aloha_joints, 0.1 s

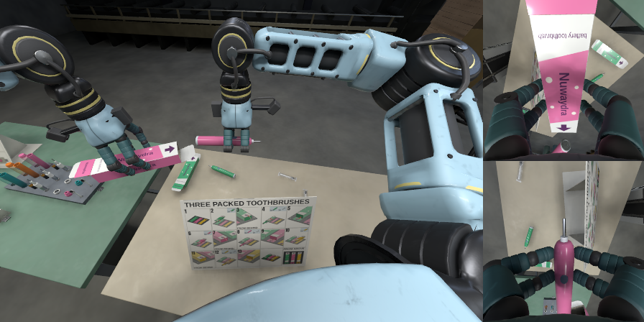R joints 114 40 -95 107 -66 96 90, 412 -122 1263, -6 0 -100, -92 38 6, 20, tips 19 -17 108, 19 19 108, -19 18 109, -19 -18 109. L joints 132 37 -120 100 -49 78 49, 451 121 1269, -6 -16 -98, 100 -3 -5, 46, tips 19 31 130, 19 -32 131, -19 -31 131, -19 31 131. Torso joints 872. Base. Head -20 50. Camera 126 -26 1567, 60 -22 -77, -34 -94 0
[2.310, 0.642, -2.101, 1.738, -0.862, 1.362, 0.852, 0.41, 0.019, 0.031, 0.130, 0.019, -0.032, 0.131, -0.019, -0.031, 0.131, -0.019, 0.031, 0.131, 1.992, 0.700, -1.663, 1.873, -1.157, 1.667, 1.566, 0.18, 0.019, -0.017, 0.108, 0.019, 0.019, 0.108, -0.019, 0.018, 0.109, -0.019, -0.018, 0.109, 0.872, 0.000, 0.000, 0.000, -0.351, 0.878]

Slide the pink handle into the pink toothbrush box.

[2.309, 0.643, -2.100, 1.739, -0.862, 1.359, 0.851, 0.28, 0.019, 0.022, 0.129, 0.019, -0.017, 0.128, -0.019, -0.017, 0.128, -0.019, 0.018, 0.128, 1.990, 0.694, -1.664, 1.868, -1.158, 1.665, 1.567, 0.05, 0.019, -0.013, 0.106, 0.019, 0.012, 0.105, -0.019, 0.012, 0.105, -0.019, -0.011, 0.105, 0.872, 0.000, 0.000, 0.000, -0.349, 0.877]
